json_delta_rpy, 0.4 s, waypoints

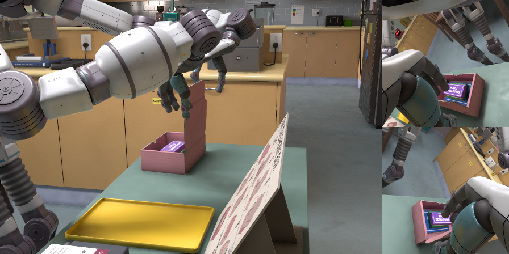R 622 -138 997, 9 20 -98, -68 73 8, 50, tips 22 22 153, 30 93 155, 6 93 154. L 680 185 999, 2 -25 -97, 86 51 -11, 50, tips 21 -23 153, 30 -93 155, 6 -93 154. Base. Camera 820 -1329 1269, -13 96 -26, 99 13 -2

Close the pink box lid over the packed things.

{"right": {"position": {"x": 2.9, "y": 15.0, "z": -11.1}, "rotation": {"roll": 0.1, "pitch": -0.5, "yaw": 1.5}, "grip": 0.43, "thumb": {"thumb_x": -0.1, "thumb_y": 0.1, "thumb_z": 0.0}, "index": {"index_x": 0.0, "index_y": 0.2, "index_z": 0.0}, "middle": {"middle_x": 0.0, "middle_y": 0.2, "middle_z": 0.1}}, "left": {"position": {"x": -4.0, "y": -12.3, "z": -11.6}, "rotation": {"roll": 0.0, "pitch": -0.1, "yaw": 0.0}, "grip": 0.41, "thumb": {"thumb_x": 0.0, "thumb_y": 0.2, "thumb_z": 0.3}, "index": {"index_x": 0.0, "index_y": 0.0, "index_z": 0.1}, "middle": {"middle_x": 0.0, "middle_y": 0.5, "middle_z": -0.4}}, "base": {"forward": 0.2, "left": 0.0, "turn_left": 0.0}}
